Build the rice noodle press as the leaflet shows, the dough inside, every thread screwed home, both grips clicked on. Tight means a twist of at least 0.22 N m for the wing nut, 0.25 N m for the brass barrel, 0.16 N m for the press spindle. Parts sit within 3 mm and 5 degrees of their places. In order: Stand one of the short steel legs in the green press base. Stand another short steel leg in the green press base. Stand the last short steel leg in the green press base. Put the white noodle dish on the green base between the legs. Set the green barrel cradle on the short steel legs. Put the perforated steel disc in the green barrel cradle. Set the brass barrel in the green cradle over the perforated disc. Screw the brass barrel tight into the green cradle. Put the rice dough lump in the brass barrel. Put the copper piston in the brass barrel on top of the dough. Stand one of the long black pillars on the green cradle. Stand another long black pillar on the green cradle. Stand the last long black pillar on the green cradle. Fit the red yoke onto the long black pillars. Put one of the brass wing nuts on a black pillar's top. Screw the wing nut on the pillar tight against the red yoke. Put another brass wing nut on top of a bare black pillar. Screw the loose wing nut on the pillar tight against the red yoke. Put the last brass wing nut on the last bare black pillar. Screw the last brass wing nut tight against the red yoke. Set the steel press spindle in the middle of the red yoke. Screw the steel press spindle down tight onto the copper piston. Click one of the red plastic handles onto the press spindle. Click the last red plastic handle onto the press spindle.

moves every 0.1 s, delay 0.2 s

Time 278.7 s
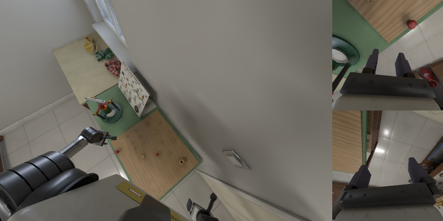C568 R547692184500600500589500455094e531621107 L397708275500600500476500403044e364619214 E527568

L515526469
L513521476
L508514484500499500500
L505509490
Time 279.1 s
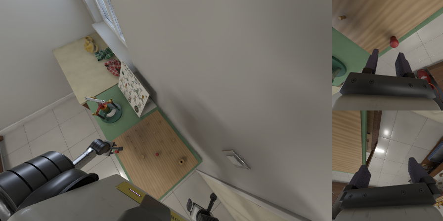C568 R547692183500600500589500455094e531621108 L404721260500600500477500403044e372625204 E527568

L502504495
L501501498
hold
hold
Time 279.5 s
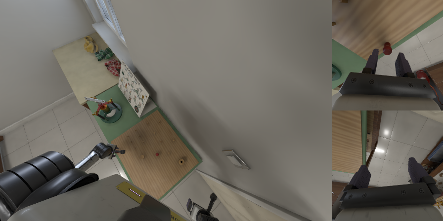C568 R547692184500600500589500455094e531621108 L407724257500600500478500403044e376627201 E527568

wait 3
L500508501
L500516501
L501520501
L500519500
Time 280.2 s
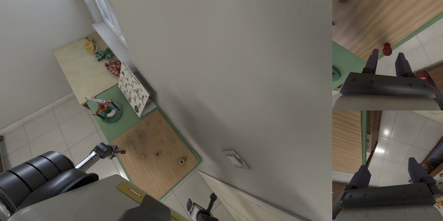C568 R547692184500600500589500455094e531621108 L407726257500600500478500403044e376628201 E527568

L500515500e508508501
L500510500
L500505500
hold
